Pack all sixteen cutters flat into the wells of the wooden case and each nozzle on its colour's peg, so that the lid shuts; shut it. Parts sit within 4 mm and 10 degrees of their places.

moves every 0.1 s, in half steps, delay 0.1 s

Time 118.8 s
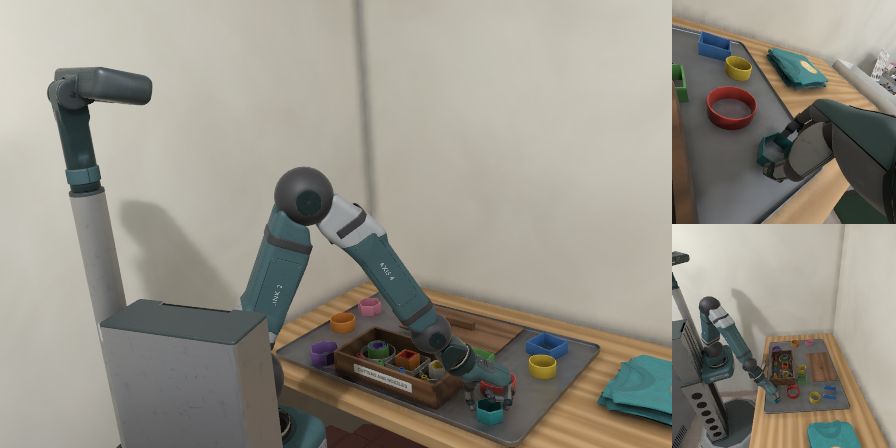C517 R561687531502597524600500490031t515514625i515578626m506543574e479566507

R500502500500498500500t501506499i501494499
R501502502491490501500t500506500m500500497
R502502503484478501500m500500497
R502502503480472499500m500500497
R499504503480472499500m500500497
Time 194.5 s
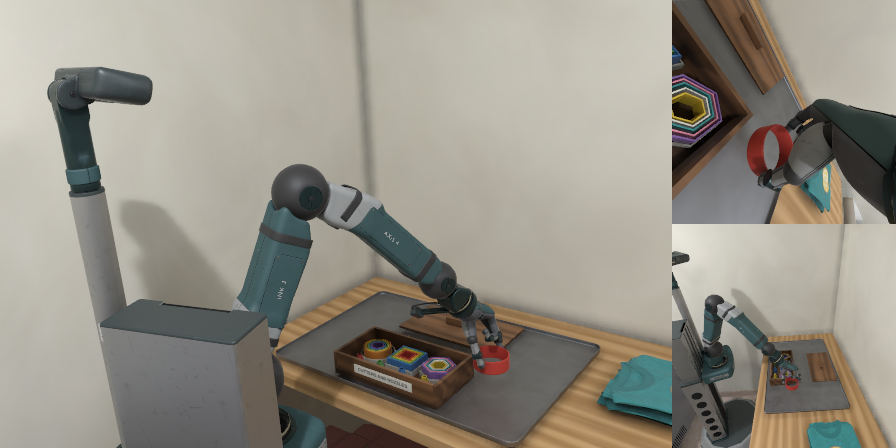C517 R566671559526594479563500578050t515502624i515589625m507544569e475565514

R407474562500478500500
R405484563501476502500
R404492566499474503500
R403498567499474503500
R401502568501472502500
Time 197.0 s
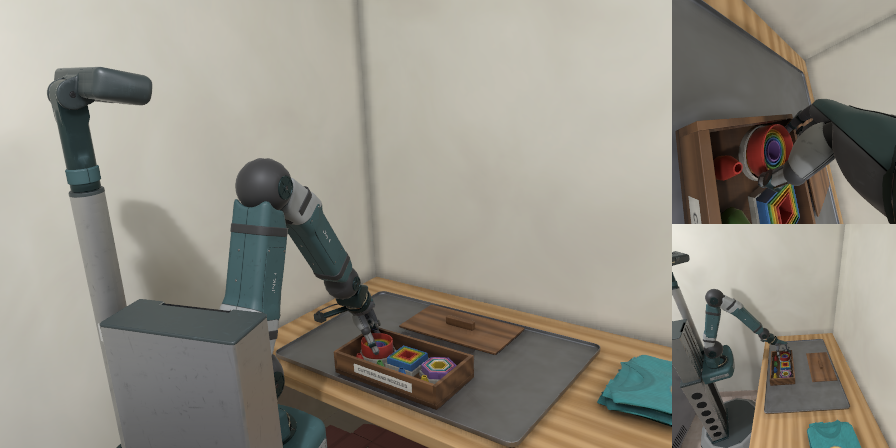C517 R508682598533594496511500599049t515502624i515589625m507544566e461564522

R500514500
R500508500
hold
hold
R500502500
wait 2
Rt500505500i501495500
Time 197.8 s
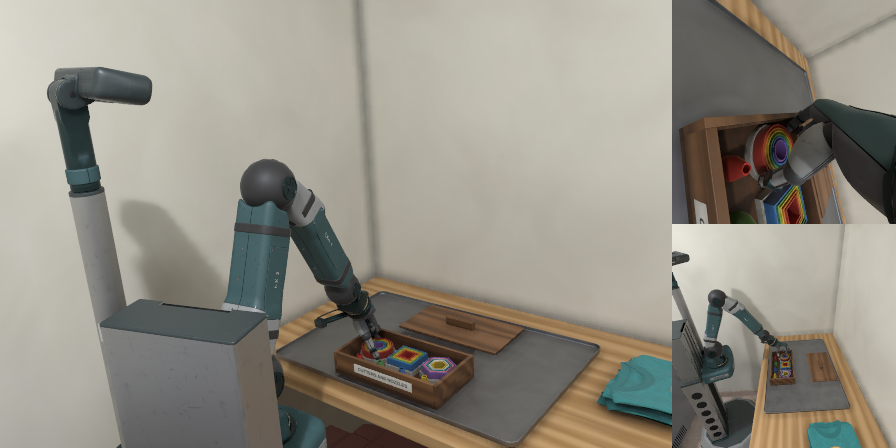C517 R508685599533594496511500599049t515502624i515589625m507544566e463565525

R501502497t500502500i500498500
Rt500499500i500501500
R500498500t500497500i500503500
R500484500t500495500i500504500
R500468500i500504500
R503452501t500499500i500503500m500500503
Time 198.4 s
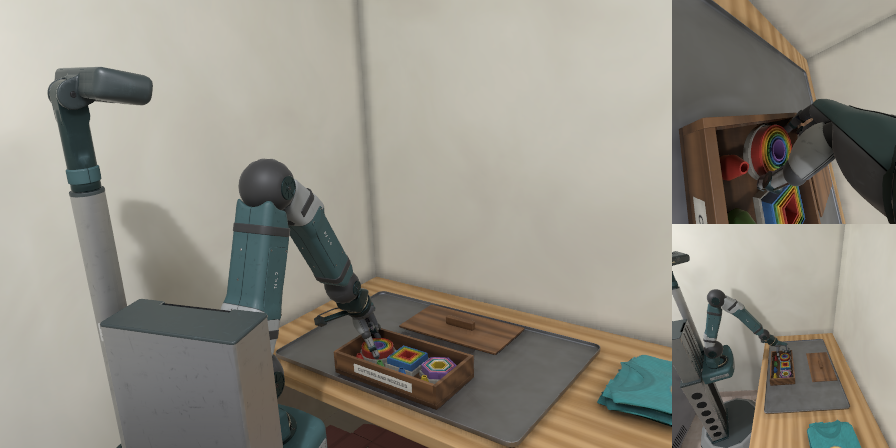C517 R508683598533594496511500599055t515498624i515593625m507544566e462564524

R508446505t500501500m500500506
R516454511500502500500t501502500
R523470514500504500500m500500505
R518486510
hold
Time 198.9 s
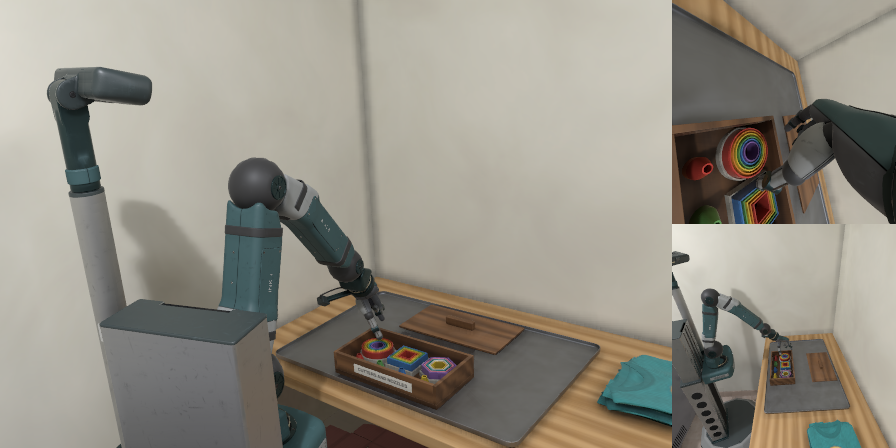C517 R511672600533594495513500599056t515498624i515595625m507543573e459562518

R503498501m500500501
hold
hold
Rt500499501i501502501m499500505
Rt500496500i503506500m499503520
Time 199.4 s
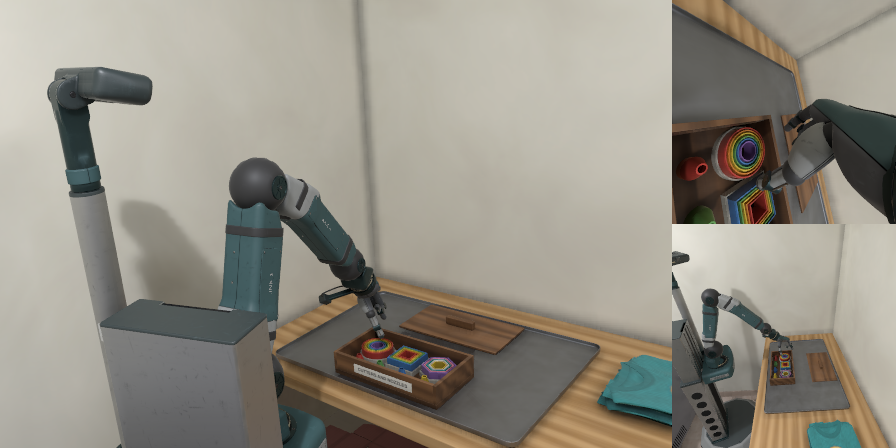C517 R512672601533594495513500599056t515499624i515595625m507543574e459563518

Rt500492500i505508500m498523542
Rt500491499i505508499m498555546
Rt500493499m499554531
Rm500541511
Ri501501500m500520500
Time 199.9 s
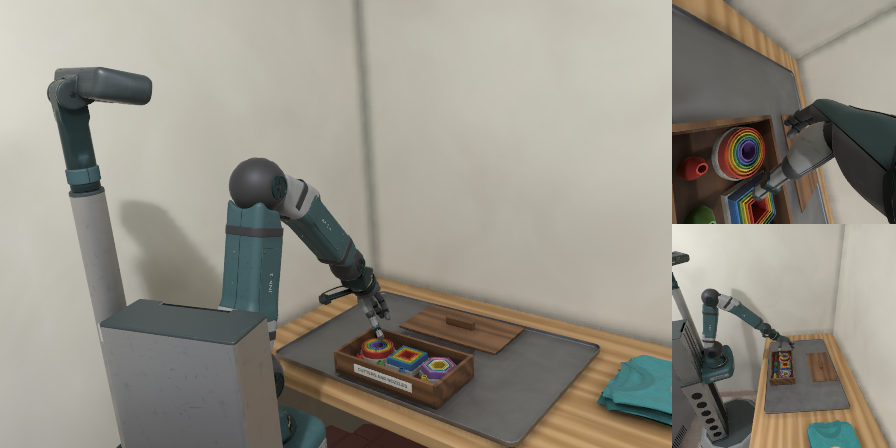C517 R512672601533594495513500599095t515489623i520605625m504593626e459563518

Rm500509499
Rt500502500i501499500m500501499
R510494505501504502500t500516501i500486501m500489499
R526486514500510504500t500516501i500485501m500488500
R548486526501516509500t500515501i500487500m500488500
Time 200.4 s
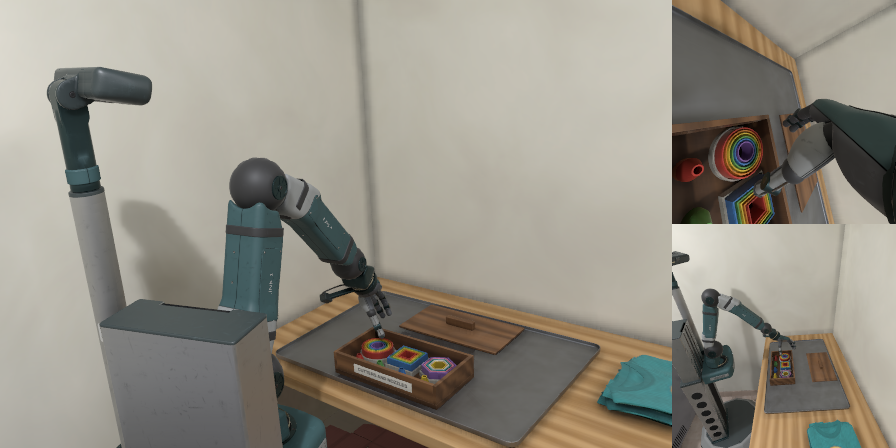C517 R513671601532594495515500599087t515496624i521597626m504599625e460563518

R571492540503524512500t500513500i500489500m500488500
R587500547504528514500t500514500i500488500m500488500
R593508549505530516500t500513500i500488500m500488500
R593512549507530515500t500511500i500488500m500488500
R593516549509530513500t500509500i500488500m500488500
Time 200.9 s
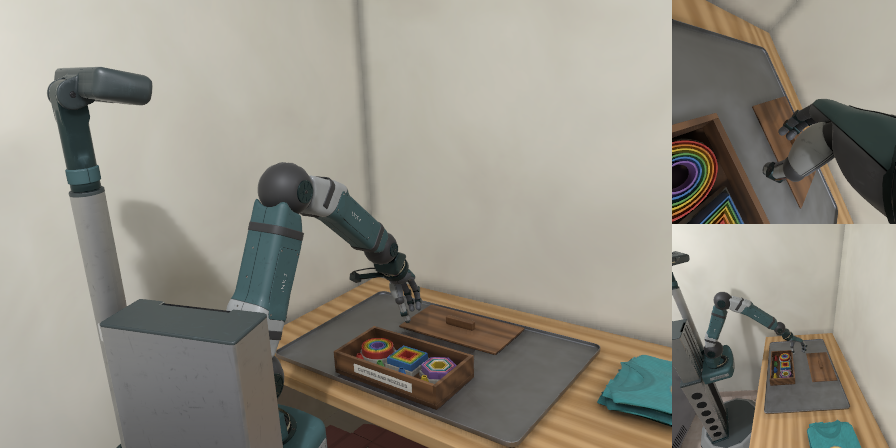C517 R533671612518598492538501593048t515517624i521578625m504581625e470568529

R595520548508528512500t500509500i500489500m500488500
R595524548508528512500t500508500i500494500m500490500
R589528545509526511500t500503500i500496500m500495500
R581530541510522508500t500499500m500499500
R563530531508518505500t500504499i500496499m500499500
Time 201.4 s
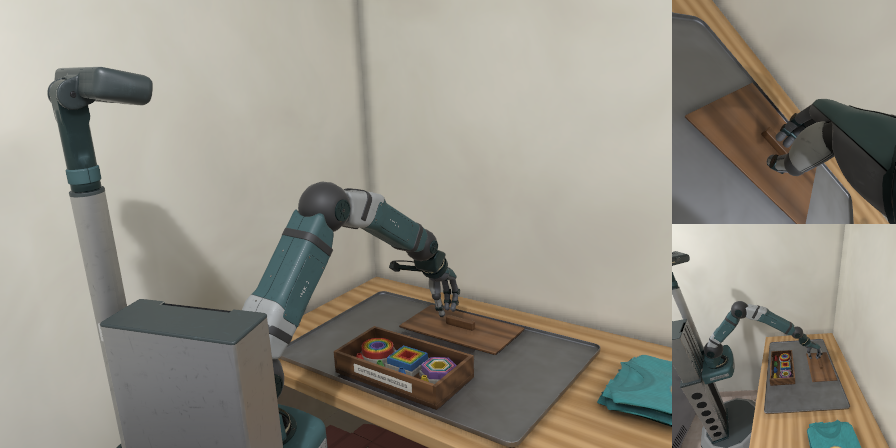C517 R556677625505600495560501580025t515527625i521566626m504567625e486581543

R539528520505512504500t500501500i500499500m500499500
R521520510t500505499i500497499
R510510505502502499500t500504499m500498499
R506504501t499500500i500501500m500499500
hold
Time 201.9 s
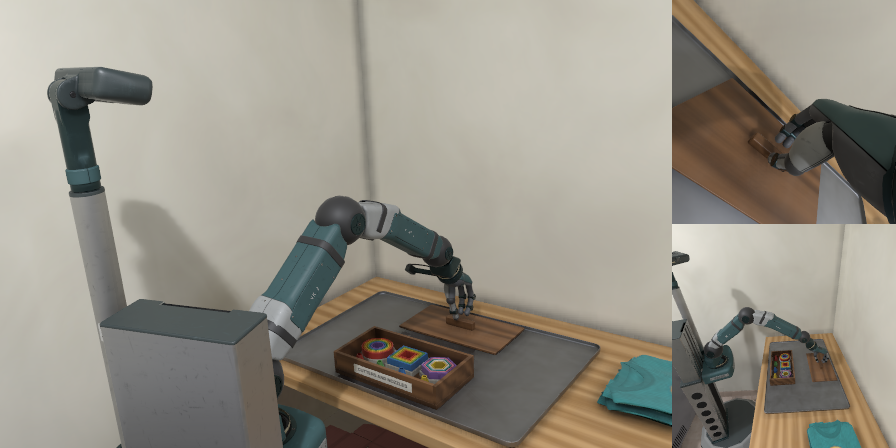C517 R564682629502600498566500576018t516531624i521562625m504565625e493590548

Rt500497501
hold
hold
R500512500
R501524502
R501528502
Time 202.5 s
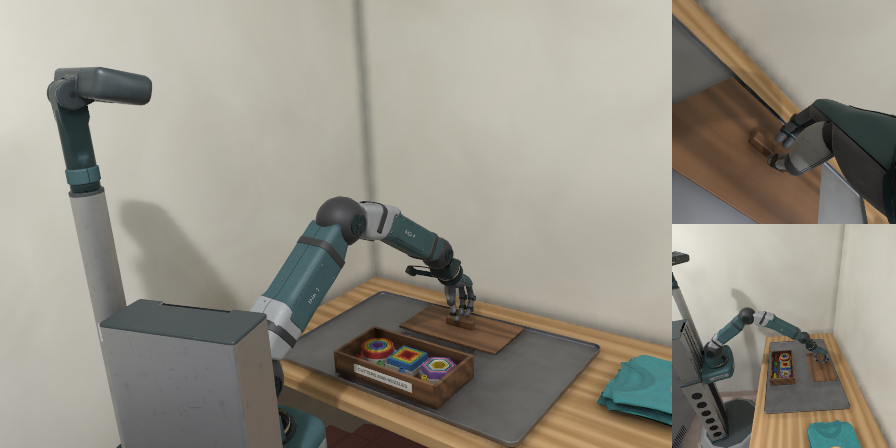C517 R564684629502600498565500576022t515528624i521565625m504565625e493590548

R500522500
R500512500
hold
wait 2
Rt500506500i500496500m500495500
hold
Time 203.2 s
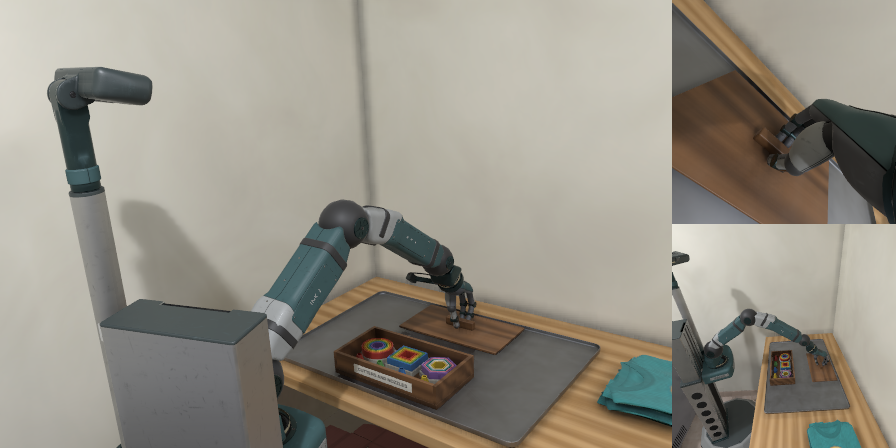C517 R564688629502600498565500576022t515528624i521565625m504565625e494592550

Ri500495500m500495500
Rt500501500i500495500m500495500
Rt500501500i500499500m500499500
Rt500506498i500498499m500499499
Rt501513496i500496498m500498498
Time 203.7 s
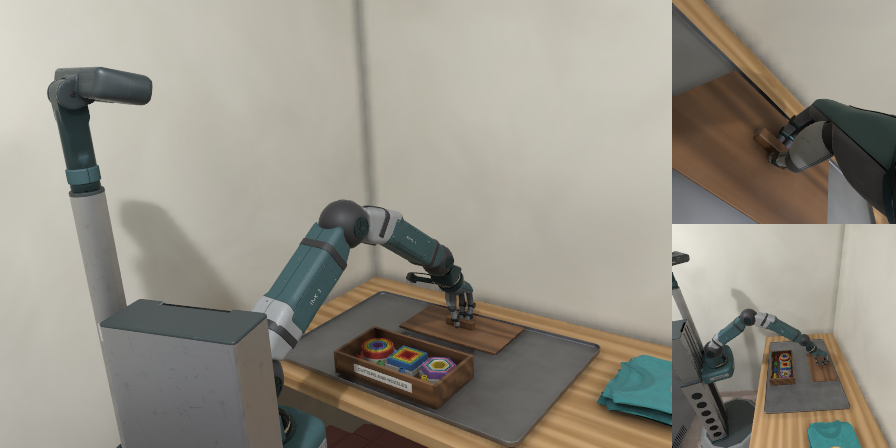C517 R564688629502600498565500576013t515532625i521560625m504560625e494592550

Rt501516495i500493497m500496498
R496488498t501513496
R494466494m500495498
R484444482i499492498
R469432463498502501500
R455432445
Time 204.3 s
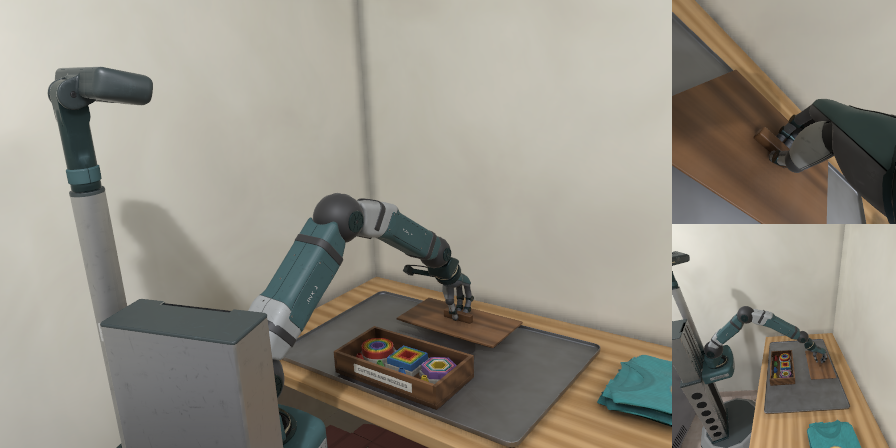C517 R562680627502600498566500576012t515534624i521560625m504560625e492588547

R445442433498500501500
R438456426
R435464421497500502500
R434472419
R432478420497500502500
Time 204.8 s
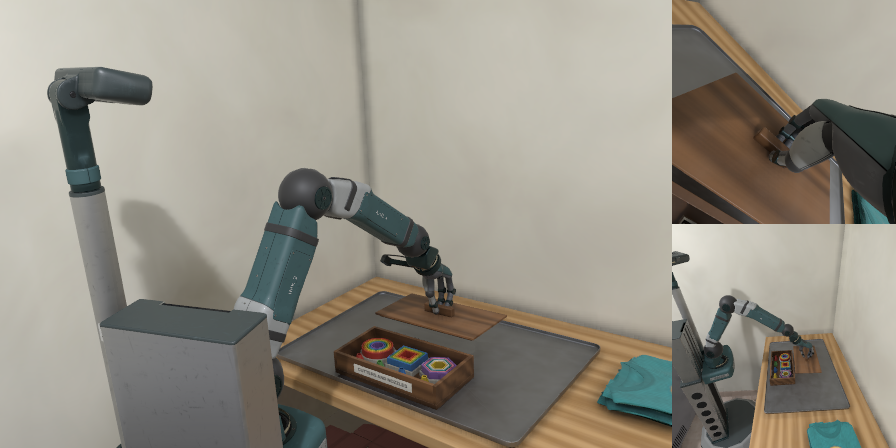C517 R546668608502600497566501575011t515534624i521560625m504560625e478572532

R431486418
R430492417497500502500
R434498419497500502500
R438504426497500502500
R449510440
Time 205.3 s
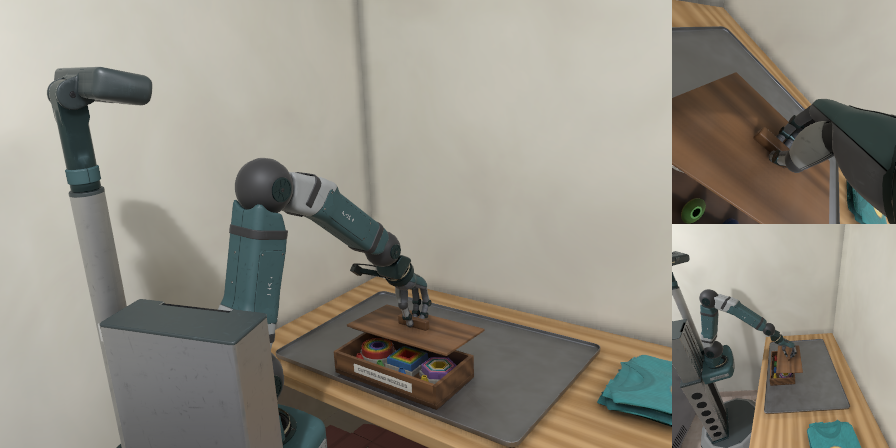C517 R528665587501600496566502575011t515534624i521560625m504560625e462562515

R467514459
R482516476
R492510488498500501500
hold
R499500498
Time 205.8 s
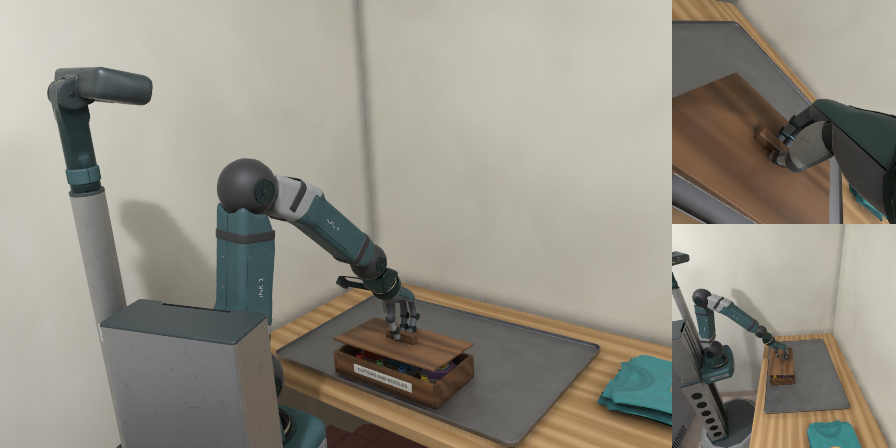C517 R522668579501600495566503575011t515534624i521560625m504560625e456561508

hold
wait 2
R500502500
R499504498499498498500
R499504498501496497500
R497502499501496497500
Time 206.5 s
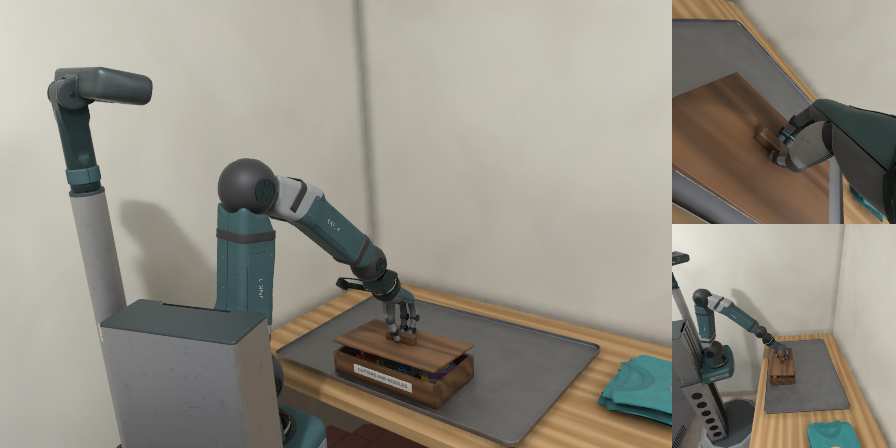C517 R522669579501600494565504576011t515534624i521560625m504560625e456561508

hold
hold
hold
R503504501
R503508501
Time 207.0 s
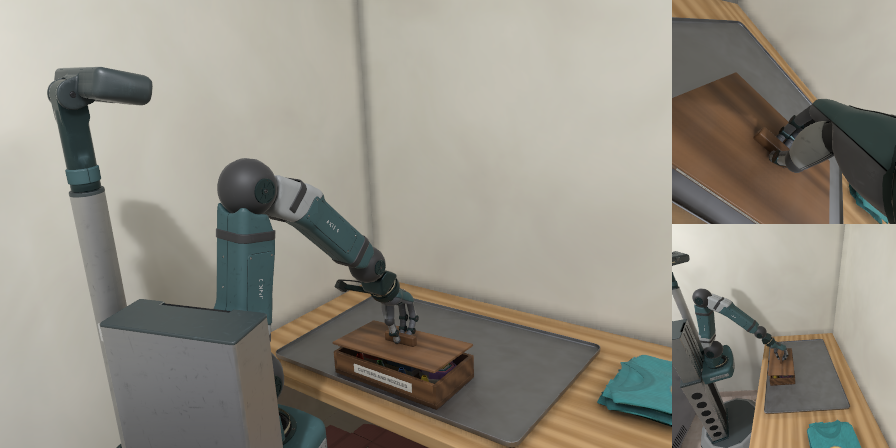C517 R521670579502600494564503576011t515534624i521560625m504560625e456561508

R502510499500500500500
R500508500
R502504503
R502502506
R503500508
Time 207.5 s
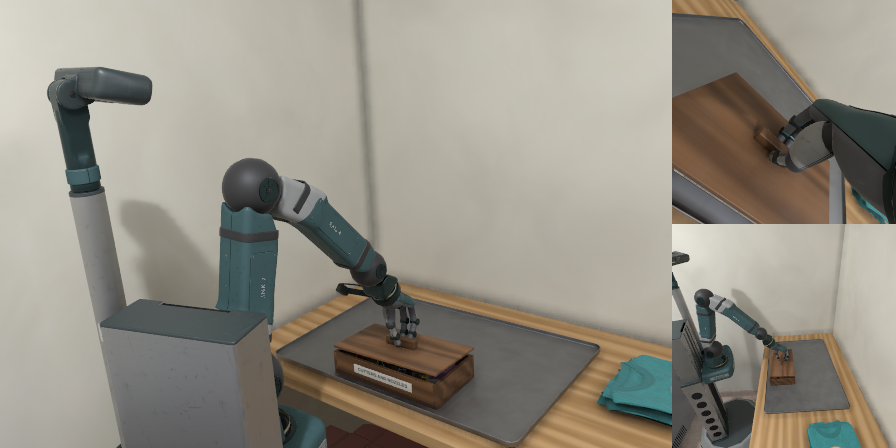C517 R522672579502600494564503576011t515534624i521560625m504560625e458561510

R503500505
R501502502502498496500
R499506498506498494500
R495508496506500494500
R495508496505502497500
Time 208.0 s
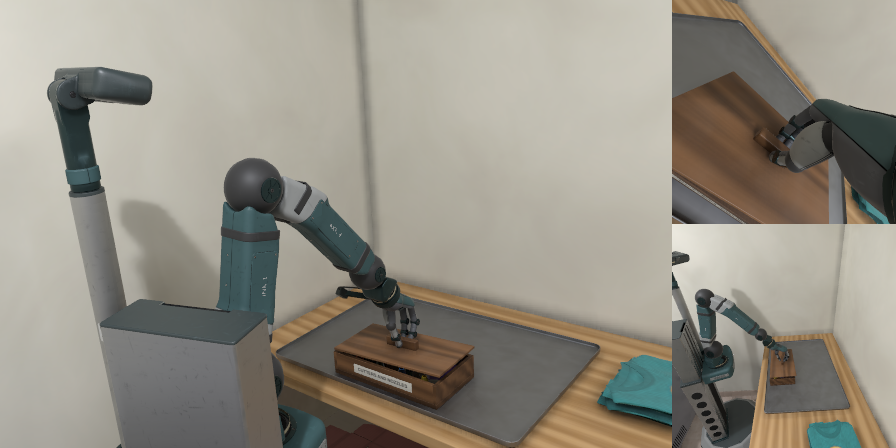C517 R522673580505600497564499577011t515534624i521560625m504560625e458561511

R493508497
R493508497
R497506499
R501502502499498498500
R505500504499496498500
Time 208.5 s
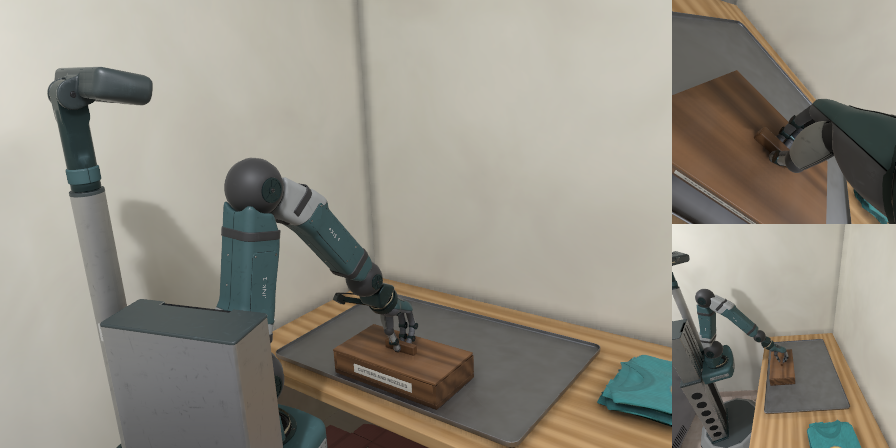C517 R521675580506600498564497577011t515534624i521560625m504560625e459561511

R505500504499496498500
R503502501
R500502500500502500500
R499504498501502502500
hold
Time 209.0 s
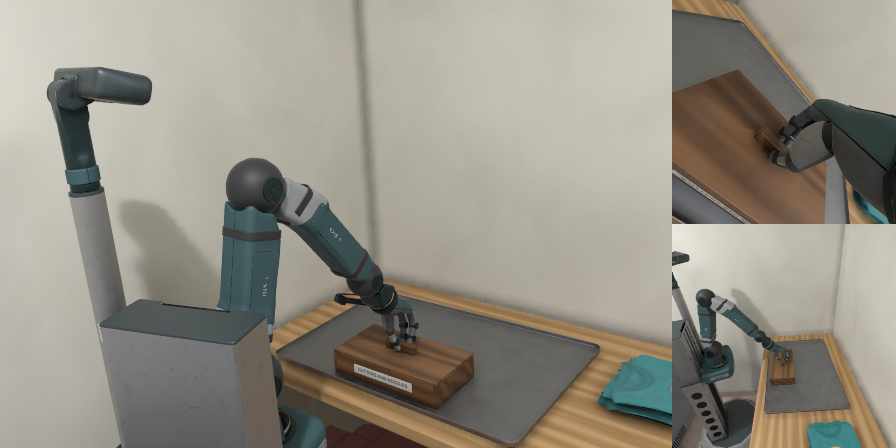C517 R522675580507600498563497577011t515533624i521559625m504560625e459561511

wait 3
R499504498t500506498i500496498m500498499
Rt499500500i500499500m500499500
Rt500498500i500502500m500502500
Rt500496500i500504500m500504500
Rt500491500i500509500m500509500
Rt500492500i500509500m500509500
Ri500506500m500506500
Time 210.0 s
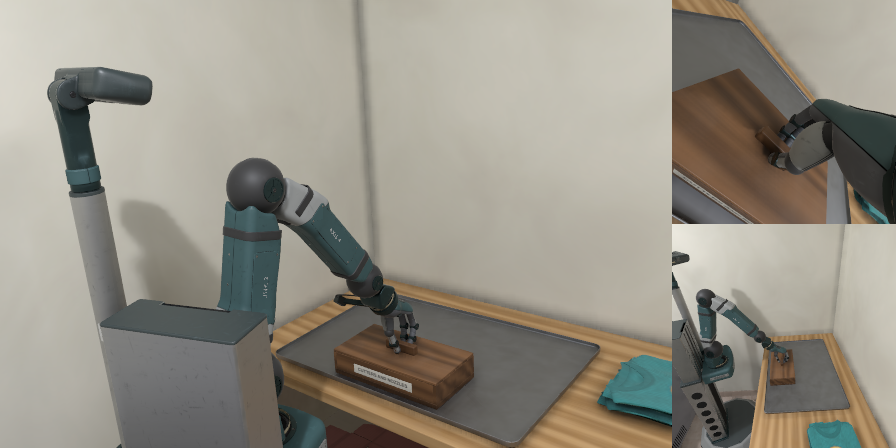C517 R521676580507600498563497577020t515529624i521564625m504564625e459561512

Rt500496500i500502500m500502500
hold
Ri500499500
R500486500t501500500
R500462500t500501500
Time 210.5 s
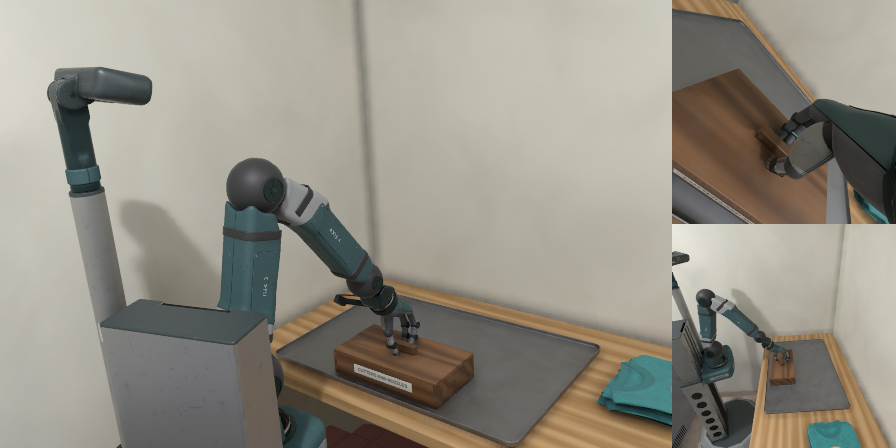C517 R521676580507600498564497577032t515523624i521570625m504570625e459561512

R499434498500502500500
R497412495501502502500
R490402488501504502500t500501500
R478408474500504504500
R471432466500506504500
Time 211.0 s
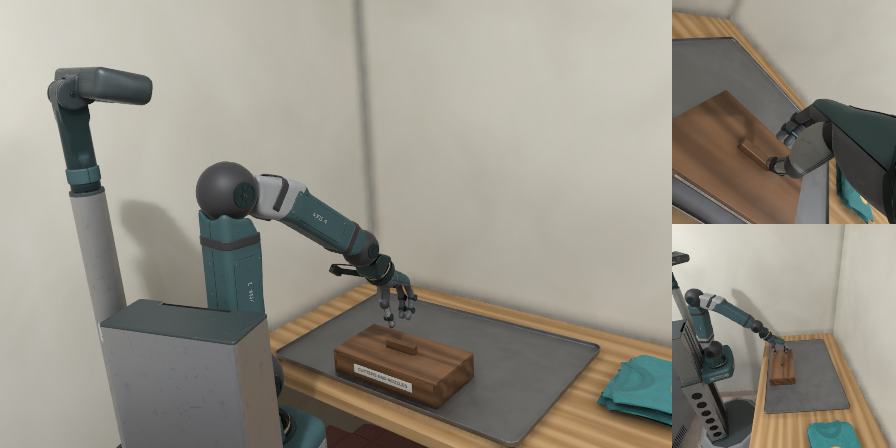C517 R520656578506600499565497576031t515524624i521569625m504570625e449560501

R467464464
R476488473499504503500
R489496486
hold
hold
